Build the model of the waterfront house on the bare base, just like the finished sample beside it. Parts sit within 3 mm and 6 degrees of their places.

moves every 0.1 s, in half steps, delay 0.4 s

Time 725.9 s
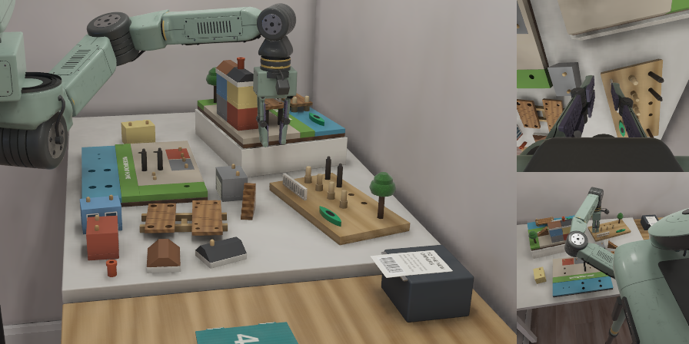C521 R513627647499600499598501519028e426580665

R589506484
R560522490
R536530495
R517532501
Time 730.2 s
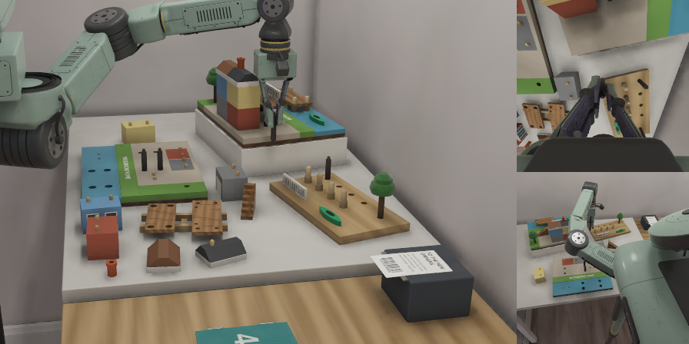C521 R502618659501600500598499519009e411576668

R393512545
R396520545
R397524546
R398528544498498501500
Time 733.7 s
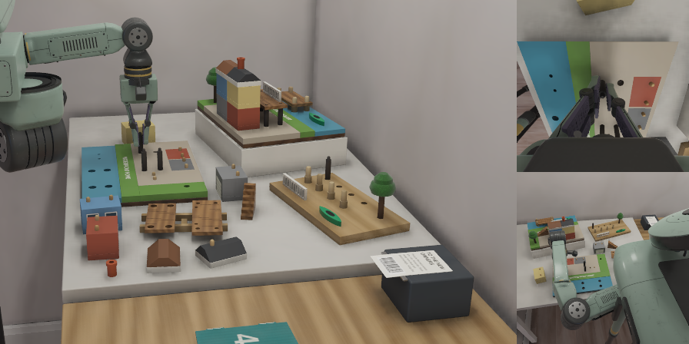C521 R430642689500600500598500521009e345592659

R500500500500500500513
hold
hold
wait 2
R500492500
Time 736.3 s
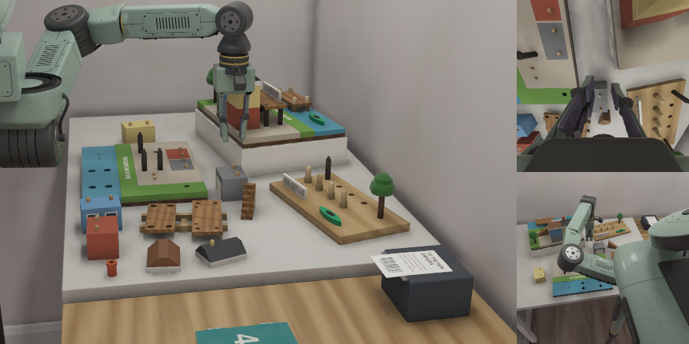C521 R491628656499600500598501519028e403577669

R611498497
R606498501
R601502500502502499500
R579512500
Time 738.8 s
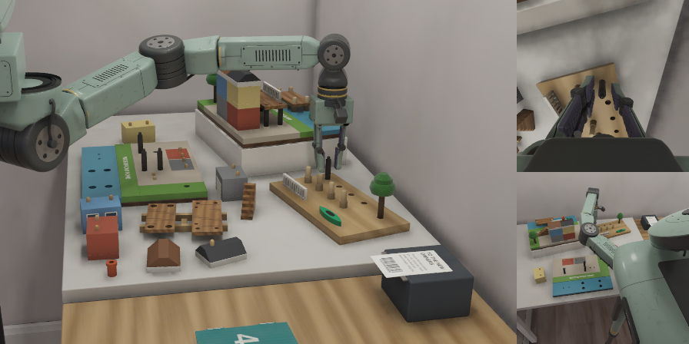C521 R539643653500600500598500518028e449589655

R500500500
hold
hold
hold
R500492500
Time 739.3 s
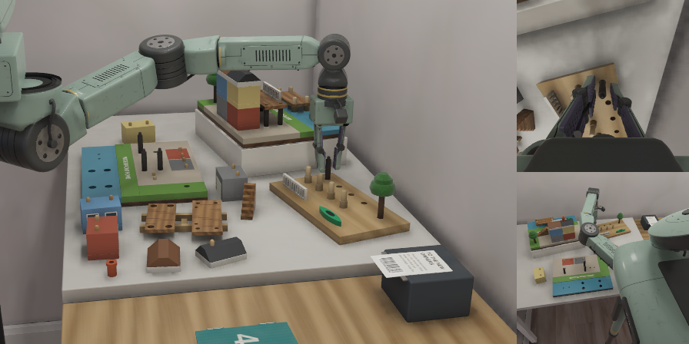C521 R538643654500600500598500518017e448589655

R500480500500500500497
R494460500500500500497
R487440500500500500497
R466436503500500500497
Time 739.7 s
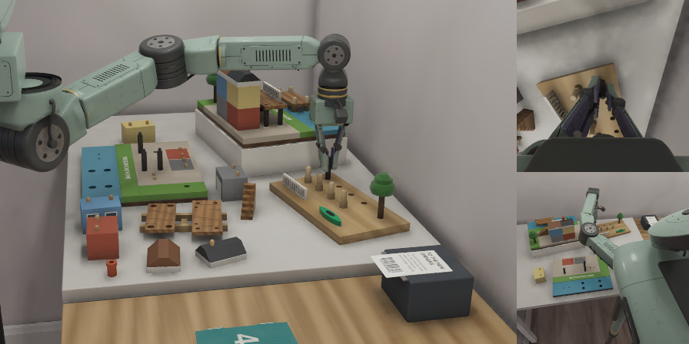C521 R539643653500600500598500518010e448589655

R437444504
R410464506e415464542
R396482505
R387496507498498501500
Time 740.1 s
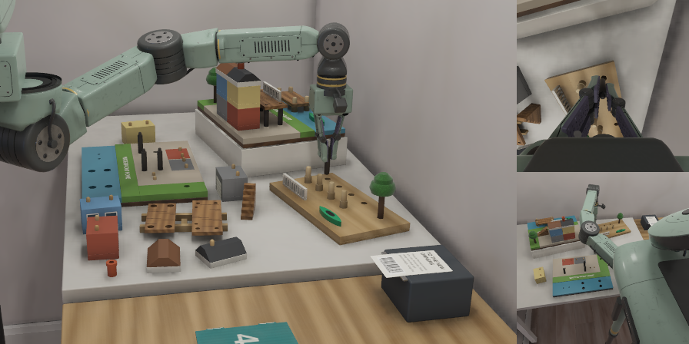C521 R537634654500600500598500518010e446583655

R389504509
R387504513
R387504519498498501500
R390504526
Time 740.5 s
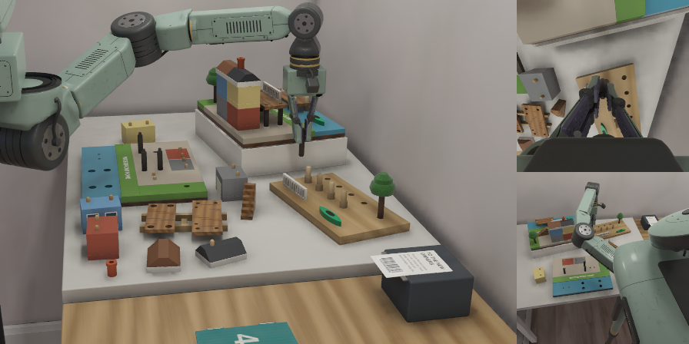C521 R518627654501600501598499518010e425577664

R391504533
R392504540
R397504546
R404504554498498501500
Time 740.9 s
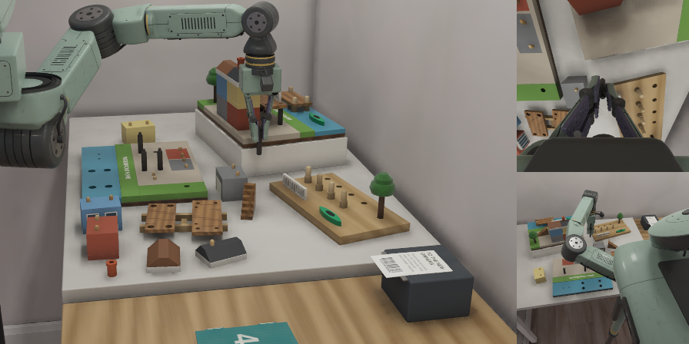C521 R494628657501600500598499519010e402576669

R405504561
R409504566
R411504569
R413506570501498502500
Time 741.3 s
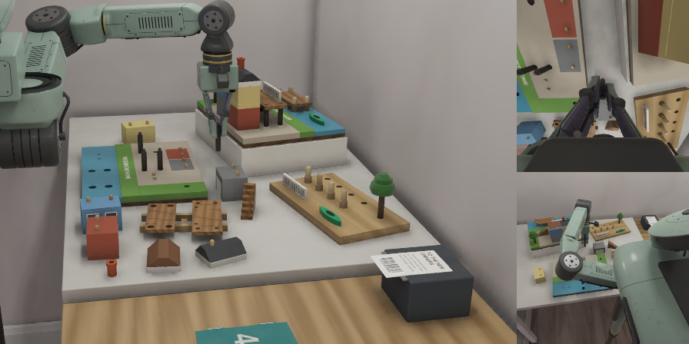C521 R472628666501600500598499519010e379579669

R417508566e436510478
R429514559
R449522542
R473530524
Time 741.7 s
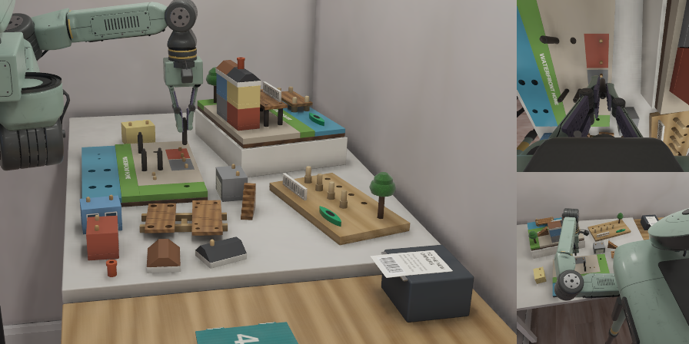C521 R452629679501600500598499520010e362583665

R489530509
R498522501
hold
hold
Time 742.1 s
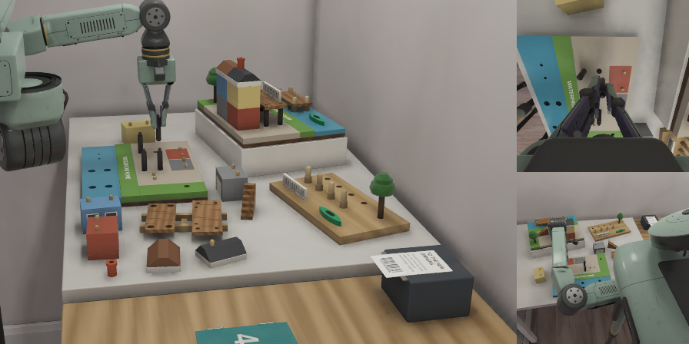C521 R439633690501600500598499521009e353586662

R500500500
hold
hold
R502502499
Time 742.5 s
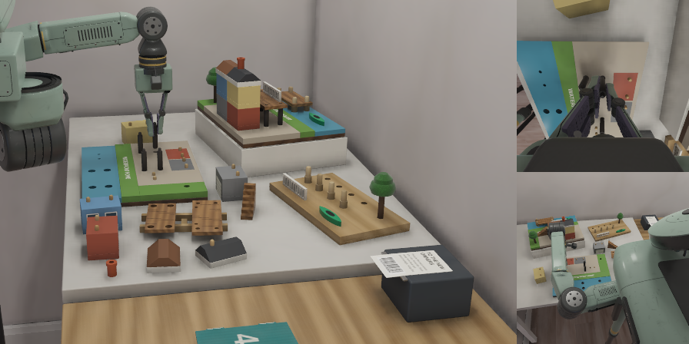C521 R438636690500600500598500521009e353588662

R502506499
R501510502
R501512502
R500512500
R499512498
R500512500
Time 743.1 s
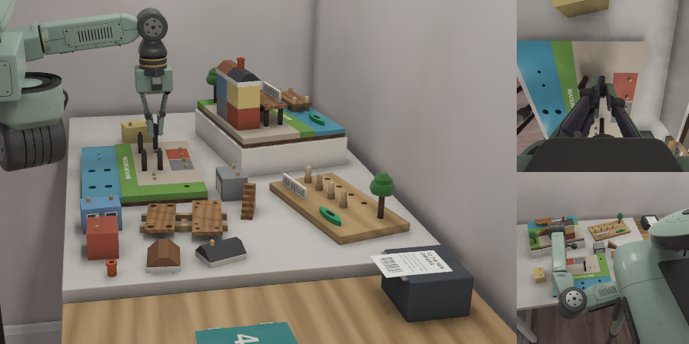C521 R438638690500600500598500521009e353588663

R500512500
R500510500
R500510500
R500512500
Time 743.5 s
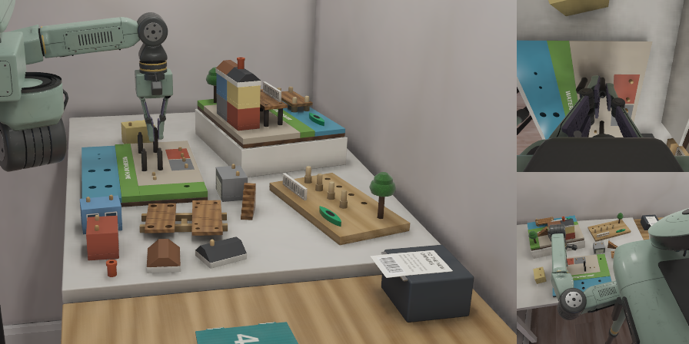C521 R438640690500600500598500521009e353589663

R500510500
hold
hold
R500500500
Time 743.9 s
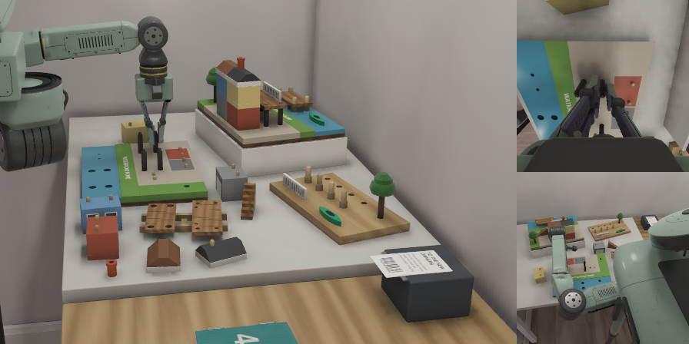C521 R438642690500600500598500521009e353590663

hold
hold
hold
R500500500500500500513
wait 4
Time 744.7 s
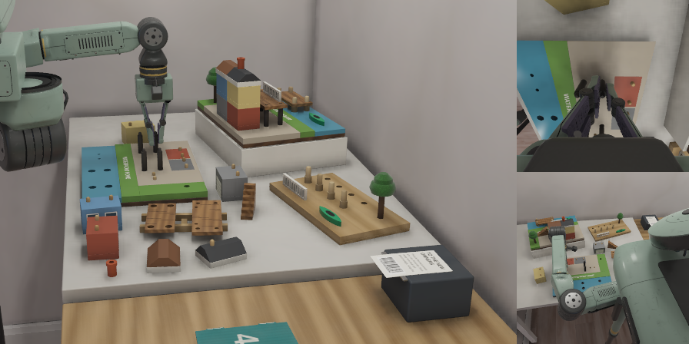C521 R438642690500600500598500521010e352590663

R500492500
R500480500
R502462496
R505448488498500501540
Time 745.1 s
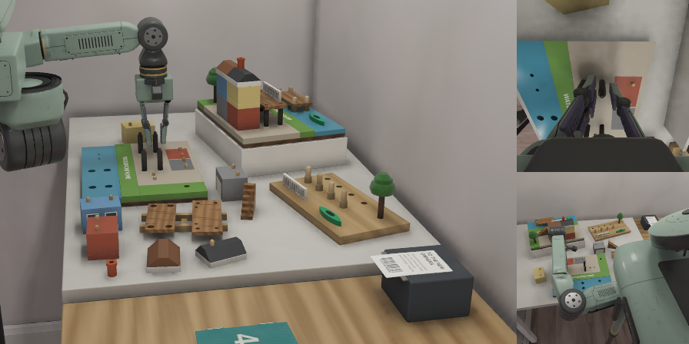C521 R438642690500600500598500521022e352590663

R514452461498502501540
R526466432500504500540
R533484410500504500540
R538498401500504500538
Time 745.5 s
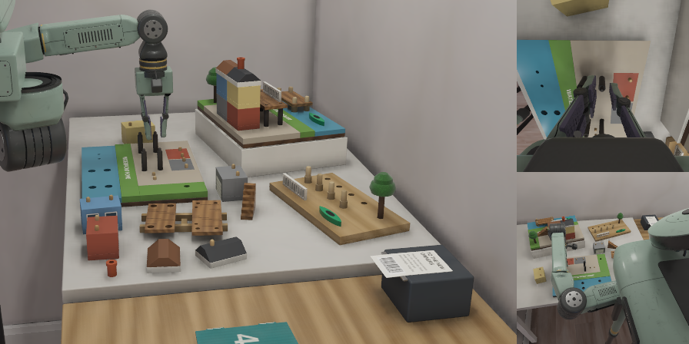C521 R439635689500600500598500521023e353587662

R540506397500504500500
R540508394500504500500
R540508394497506500500
R539506395497506500500e550476509
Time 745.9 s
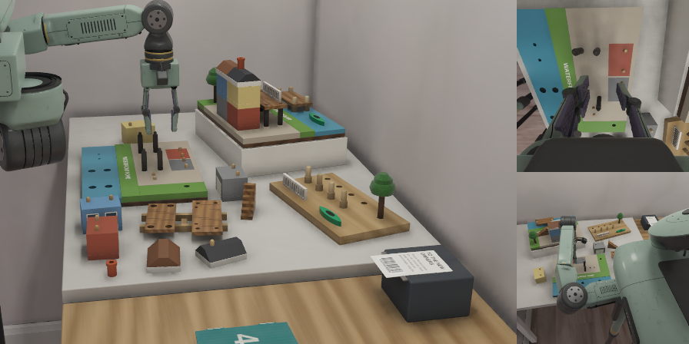C521 R446631672500600500598500518055e357582663

R540508397
R540508394499504498500e574490515
R540508394499506498500e585512525
R539506395497506500500e591504516
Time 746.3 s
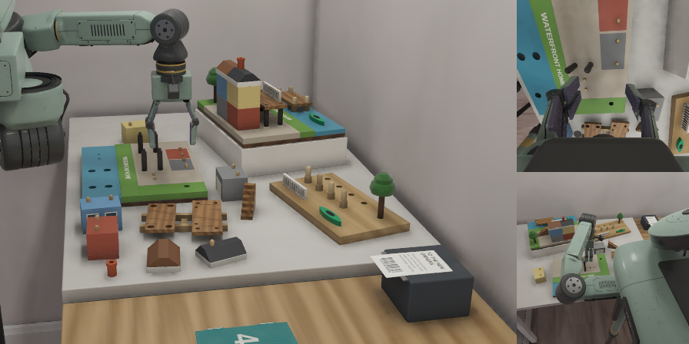C521 R454632650500600500599500515075e365578665

R542508392e603502512
R540508394499504498500e613512508
R540514397499506498500
R538522401e614506491
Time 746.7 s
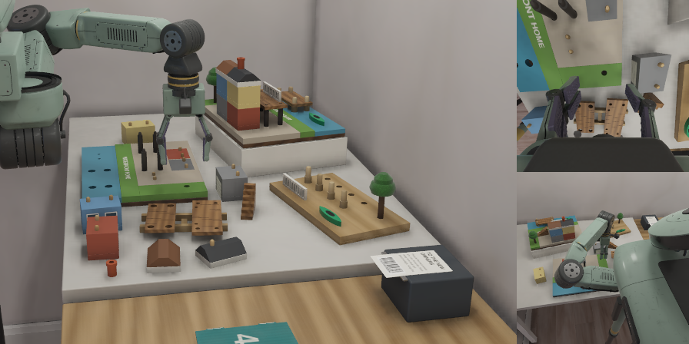C521 R463634628500600500599500511075e383577669

R528536423e595528494
R519546449499502498500e568536496
R510544475
R503536492
